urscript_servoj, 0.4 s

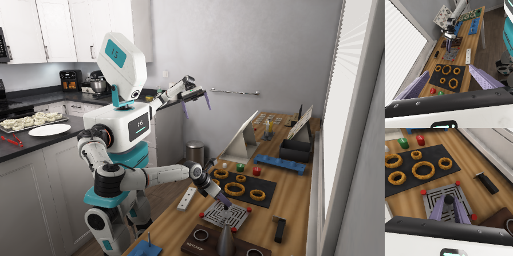R joints 86 46 -98 98 -103 40 14, 594 -115 941, 47 44 -76, 69 -73 0, 28. L joints 90 98 -55 117 136 -74 123, 372 283 1228, 42 -69 -59, -90 -24 -37, 128. Torso joints 386. Base. Camera 684 -983 1566, -25 91 -32, 96 26 0
servoj([1.5074, 0.8069, -1.7102, 1.7135, -1.7985, 0.7061, 0.2408]) # right
rq_move(199) # right
servoj([1.5699, 1.7076, -0.9567, 2.0501, 2.3756, -1.2912, 2.1462]) # left
rq_move(0) # left
set_torso([0.386])
set_base([0.000, 0.000, 0.0000])

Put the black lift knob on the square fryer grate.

servoj([1.4942, 0.7944, -1.7155, 1.6993, -1.8132, 0.7010, 0.2437]) # right
rq_move(255) # right
